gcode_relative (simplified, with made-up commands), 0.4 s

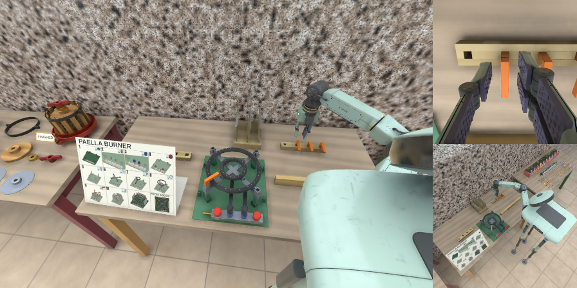R 762 7 105, -1 1 -100, 2 -100 -1, 30. Base. Camera -10 300 785, 68 13 -72, 15 -99 -3

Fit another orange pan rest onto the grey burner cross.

G91 G1 X-7.9 Y0.8 Z-11.1 A0.0 B-2.0 C-0.1 S29.6
